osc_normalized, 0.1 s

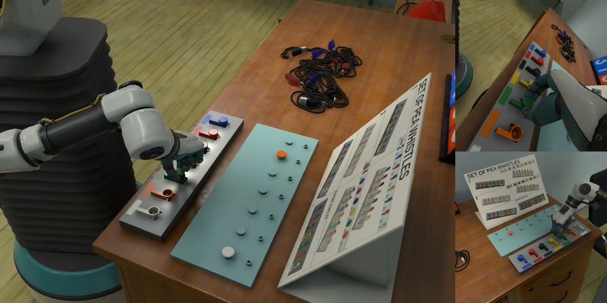R 421 -308 52, 1 5 -100, 36 93 5, 18, tips 15 31 124, 24 64 125, 6 64 125, -10 41 61, -21 40 55. Camera 570 -971 701, -5 75 -66, 100 7 0

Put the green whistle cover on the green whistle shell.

[0.001, -0.001, -0.009, 0.000, 0.000, 0.000, 0.93, 0.000, 0.000, 0.000, 0.000, 0.000, 0.000, 0.000, 0.000, 0.000, 0.000, 0.000, 0.000, 0.000, 0.000, 0.000]
